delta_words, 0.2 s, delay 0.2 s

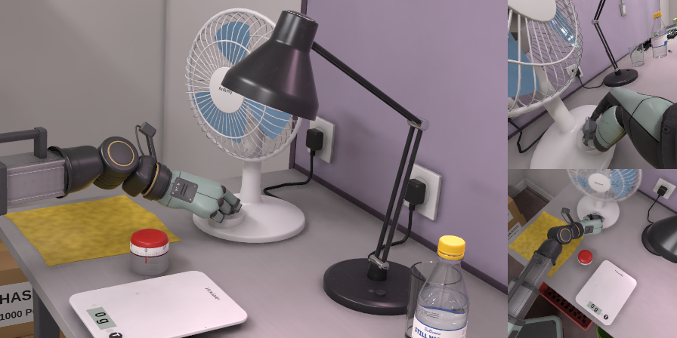R -19 575 1409, 45 58 68, 85 -3 -53, 13, tips 15 28 124, 16 67 125, 6 45 63, -10 43 56. Camera 625, 2 34 94, 100 -6 0

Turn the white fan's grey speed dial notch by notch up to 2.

R left 1 away 2 cw 21 close 13t504527491i504476491m500500500r500499500
